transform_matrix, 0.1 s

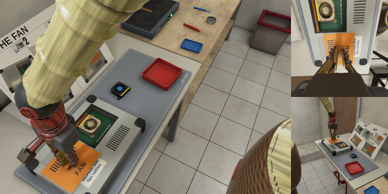R 603 244 72, 1 0 -100, -100 -6 0, 12. Camera 287 381 707, 32 -54 -78, -84 -54 3
matrix: 0.065 -0.998 0.005 0.603 -0.998 -0.065 -0.002 0.244 0.002 -0.005 -1.000 0.072; gripper: 0.012

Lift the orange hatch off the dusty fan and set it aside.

matrix: 0.064 -0.998 0.005 0.603 -0.998 -0.064 -0.002 0.245 0.003 -0.005 -1.000 0.071; gripper: 0.024
